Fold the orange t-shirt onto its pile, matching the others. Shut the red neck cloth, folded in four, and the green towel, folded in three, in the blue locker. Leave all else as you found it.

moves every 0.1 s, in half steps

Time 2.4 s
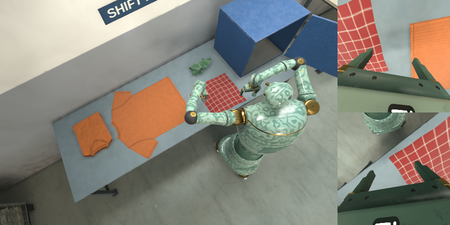C566 R627850436500600501400501490110e695784455 L525852428500600499400500491110e506779361

hold
L500498500 B500501500
B499503501
B497506503
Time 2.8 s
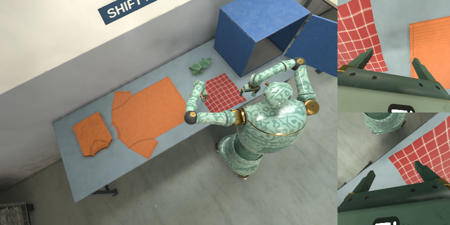C566 R626850436500600501401501490110e695784454 L524852428500600499400500490110e506779361

R499498497 L499500497 B496510504
B494513505
B493516506
B492519508
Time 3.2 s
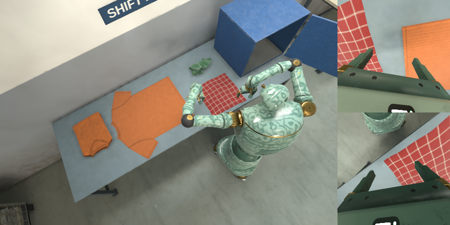C566 R620850433500600501401501488110e688784452 L518852423500600499401500489110e501779356

B491522509
B489524510
B488527511
B487530512
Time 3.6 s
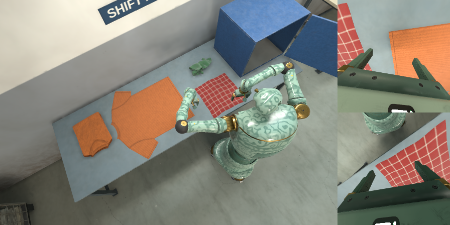C566 R608850426500600501401500486110e675784448 L506852414500600499401500486110e491779346

B486532513
B484535514
B483537515
B483539516
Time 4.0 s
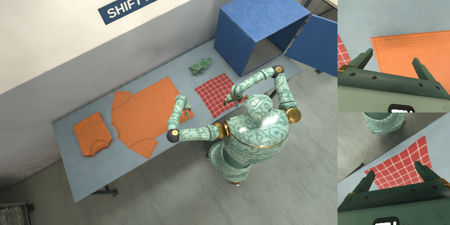C566 R590850417500600501402501481110e657784441 L490852400500600499402500482110e477779331

B483540516
B481542517
B480543517
B480544518
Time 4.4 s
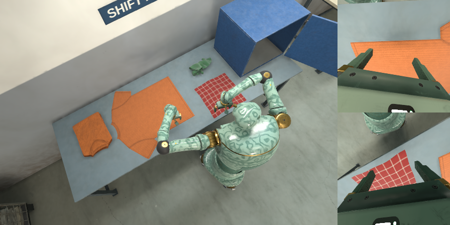C566 R568850402500600501403501476110e636784432 L468852380500600499403500476110e461779313

B480545519
L500500500 B480546518
B480546518
B480546519
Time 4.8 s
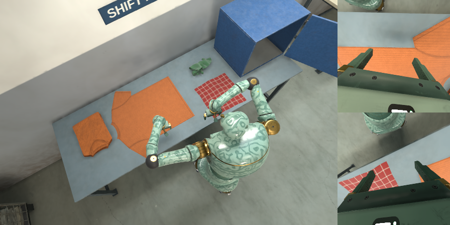C566 R549850389500600501404501471110e613784421 L451852362500600499404500472110e445779293

B479547519
B479547519
B480545519
B480544518
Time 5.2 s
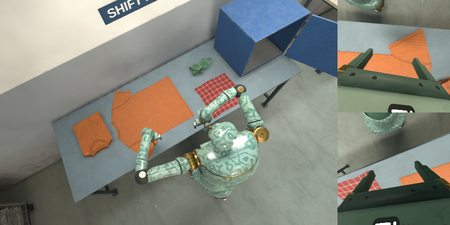C566 R528850373500600501406501466110e590784408 L431852340500600499406500466110e430779270

B480544518
B481543517
B482542517
B482540516
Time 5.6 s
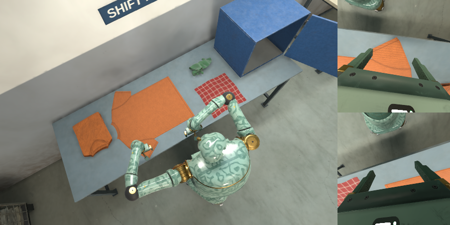C566 R507850355500600501408501460110e570784395 L413852317500600499408500461110e417779249

B483539516
B484536515
B485534514
B486532512
